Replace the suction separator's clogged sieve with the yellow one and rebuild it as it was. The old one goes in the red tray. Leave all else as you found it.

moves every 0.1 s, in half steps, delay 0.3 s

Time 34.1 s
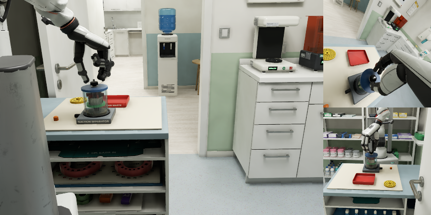C519 R436557511500600500576500565040t522536677i533597678m509597678r486558593l470556584e421484383

hold
hold
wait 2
R502498499
hold
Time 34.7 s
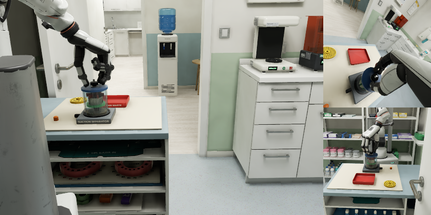C519 R436559511500600500576500565040t522536677i533597678m509597678r486558593l470556584e421484383

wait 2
Rt500506500i500496500m500495500
hold
Rt500506500i500496500m500495500
Rt500505500i500496500m500495500
Rt499500500i500496500m500495500
Ri500496500m500495500
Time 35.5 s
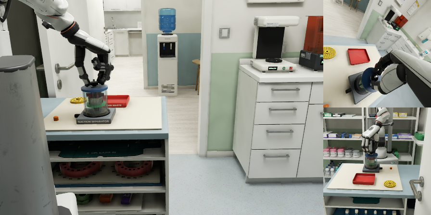C519 R436559511500600500576500565031t522541677i533593678m509593678r486558593l470556584e421484383

Rt500499499i500496500m500495500
Ri500496500m500495500
Ri500496500m500500499
Ri500495500m500501499
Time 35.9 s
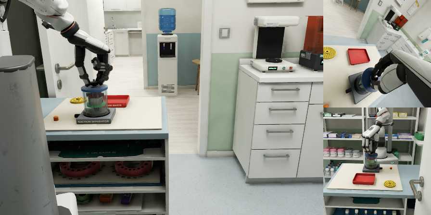C519 R436559511500600500576500565025t521541677i533588678m509587678r486558593l470556584e421484383

Rt500504500i500499500m500497499
Rt501511498i499497499m499493499r500500497l500500498
Ri499496498m499493498r500500496l501500496
Rt501512497i499495498m500493498r500500496l501501496
R499500498500484500500t501512497i499494498m500493497r500500496l501501496
R499500498500454500500r500500496l501501497
R499500498501436502500t500513496r500501496l500501497
